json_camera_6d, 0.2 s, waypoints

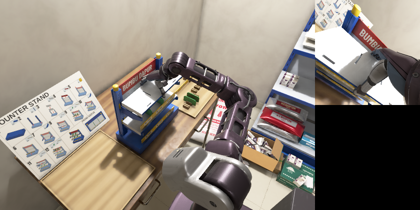R -18 -60 891, -3 69 72, -82 -44 38, 81, tips 13 -14 101, 17 98 97, 4 97 101, -11 98 97, -24 94 81. Base. Camera 873, 0 -70 -72
{"arm": {"position": [-0.018, -0.060, 0.891], "rotation": [-0.578, 0.576, -0.577, -0.815, -0.437, 0.380], "gripper": 0.081, "thumb": [0.013, -0.014, 0.101], "index": [0.017, 0.098, 0.097], "middle": [0.004, 0.097, 0.101], "ring": [-0.011, 0.098, 0.097], "little": [-0.024, 0.094, 0.081]}, "base": [0.000, 0.000, 0.000]}

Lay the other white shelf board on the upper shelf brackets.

{"arm": {"position": [-0.020, -0.058, 0.899], "rotation": [-0.579, 0.578, -0.575, -0.815, -0.441, 0.376], "gripper": 0.081, "thumb": [0.012, 0.012, 0.106], "index": [0.017, 0.088, 0.101], "middle": [0.004, 0.083, 0.103], "ring": [-0.011, 0.095, 0.098], "little": [-0.024, 0.094, 0.082]}, "base": [0.000, 0.000, 0.000]}
